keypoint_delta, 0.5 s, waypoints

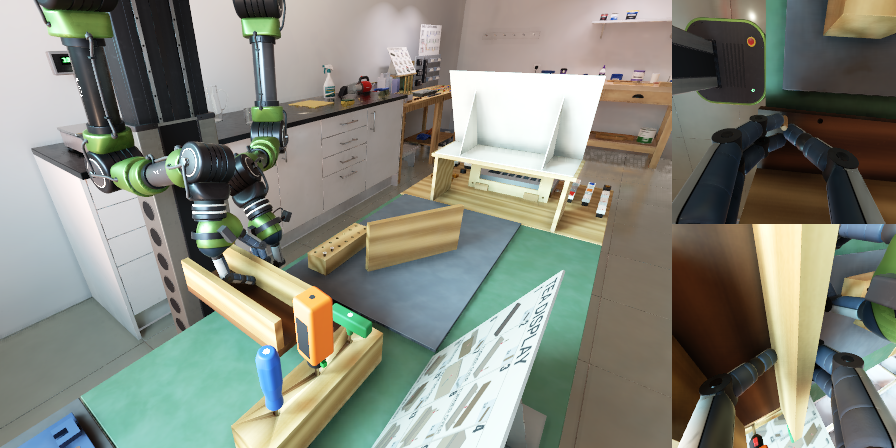R -171 418 593, 46 88 13, 56 -40 73, 13, tips 0 -15 145, 12 14 147, -12 15 147. L -167 488 709, -1 100 4, 76 4 -64, 0, tips 0 8 145, 12 -9 147, -12 -4 145. Base. Camera 534, -1 46 89, 100 1 0

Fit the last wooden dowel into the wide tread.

R500500500507495509493505490t500505499i500495498m500494498 L500502500505499497495499505t500505500i500495500m500495500 B500500500
